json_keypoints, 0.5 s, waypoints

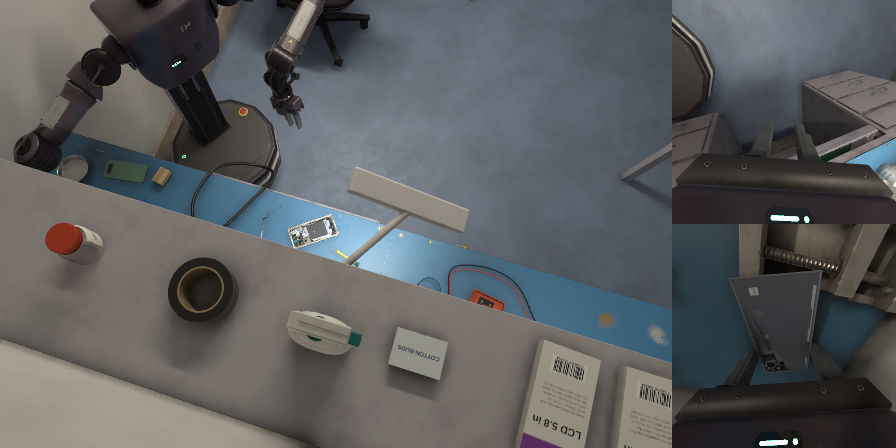R 231 -820 23, -13 -17 -98, 78 -62 0, 75. L 412 176 36, 39 -5 -92, 89 29 36, 30. Base. Camera 1109 -254 1459, -21 19 -96, 67 74 0
{"right": {"points": [246.8, -799.3, 139.9, 193.8, -790.3, 22.5, 268.6, -849.5, 22.9]}, "left": {"points": [365.2, 181.9, 146.6, 434.1, 183.4, 45.3, 390.0, 168.9, 27.3]}, "base": [0.0, 0.0, 0.000]}

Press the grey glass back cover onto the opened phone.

{"right": {"points": [246.5, -799.6, 154.6, 194.6, -791.3, 37.2, 267.4, -848.8, 37.6]}, "base": [0.0, 0.1, 0.000]}
